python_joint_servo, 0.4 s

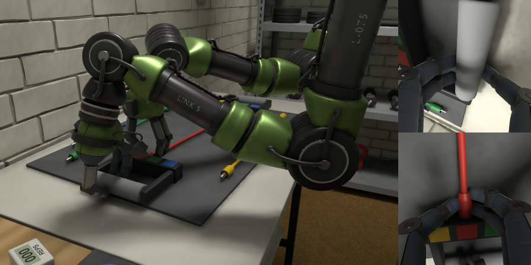R joints -52 26 82 -26 -84 -136, 462 202 31, -9 -3 -100, -99 -8 9, 9, tips 0 -13 144, 12 14 146, -12 13 146. L joints 20 -1 119 -15 -104 -109, 454 329 32, 19 -36 -91, -2 93 -37, 27, tips 0 28 145, 12 -16 145, -12 -16 144. Torso joints 588. Base. Camera 34 751 349, 45 -81 -36, -87 -49 1
right.servo_j([-0.908, 0.456, 1.431, -0.450, -1.469, -2.370])
right.gripper.move(0.009)
right.move_thumb(0.000, -0.013, 0.144)
right.move_index(0.012, 0.014, 0.146)
right.move_middle(-0.012, 0.013, 0.146)
left.servo_j([0.356, -0.011, 2.074, -0.262, -1.807, -1.902])
left.gripper.move(0.027)
left.move_thumb(0.000, 0.028, 0.145)
left.move_index(0.012, -0.016, 0.145)
left.move_middle(-0.012, -0.016, 0.144)
torso.move(0.588)
base.move(0.000, 0.000, 0.000)

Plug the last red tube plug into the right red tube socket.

right.servo_j([-0.923, 0.481, 1.392, -0.447, -1.456, -2.345])
right.gripper.move(0.000)
right.move_thumb(0.000, 0.023, 0.120)
right.move_index(0.012, -0.018, 0.128)
right.move_middle(-0.012, -0.017, 0.129)
left.servo_j([0.329, -0.018, 2.075, -0.252, -1.815, -1.882])
left.gripper.move(0.012)
left.move_thumb(0.000, -0.016, 0.122)
left.move_index(0.012, 0.009, 0.132)
left.move_middle(-0.012, 0.008, 0.132)
